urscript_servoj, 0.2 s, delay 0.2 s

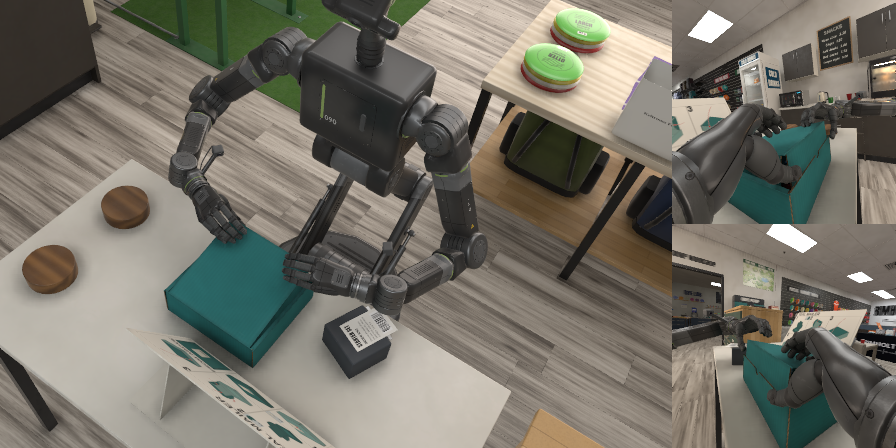R joints 10 43 -23 109 123 -43 -46, 379 -86 121, -8 84 -54, 61 47 64, 64, tips 14 8 124, 21 87 125, 4 86 125, -13 89 122, -28 89 109. L joints 7 29 -6 109 109 -59 -40, 387 99 140, -4 -84 -54, -56 47 -69, 64, tips 15 -7 124, 21 -86 126, 4 -86 125, -12 -87 122, -28 -89 109. Torso joints 278. Base. Camera 1132 542 1378, -56 -28 -78, -55 83 10
servoj([0.1766, 0.7530, -0.4017, 1.9096, 2.1409, -0.7529, -0.7958]) # right
rq_move(86) # right
set_thumb([0.014, 0.008, 0.124]) # right
set_index([0.021, 0.087, 0.125]) # right
set_middle([0.004, 0.086, 0.125]) # right
set_ring([-0.013, 0.089, 0.122]) # right
set_little([-0.028, 0.089, 0.109]) # right
servoj([0.1148, 0.5148, -0.1054, 1.9094, 1.9061, -1.0313, -0.6932]) # left
rq_move(85) # left
set_thumb([0.015, -0.007, 0.124]) # left
set_index([0.021, -0.086, 0.126]) # left
set_middle([0.004, -0.086, 0.125]) # left
set_ring([-0.012, -0.087, 0.122]) # left
set_little([-0.028, -0.089, 0.109]) # left
set_torso([0.278])
set_base([0.000, 0.000, 0.0000])

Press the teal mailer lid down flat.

servoj([0.1018, 0.7076, -0.3684, 1.8506, 2.1648, -0.8137, -0.9273]) # right
rq_move(84) # right
set_thumb([0.015, 0.007, 0.124]) # right
set_ring([-0.013, 0.084, 0.122]) # right
set_little([-0.028, 0.089, 0.110]) # right
servoj([0.0734, 0.6222, 0.0668, 1.8955, 2.0494, -1.1879, -0.7931]) # left
set_thumb([0.014, -0.007, 0.124]) # left
set_ring([-0.012, -0.086, 0.122]) # left
set_base([0.000, 0.000, 0.0003])
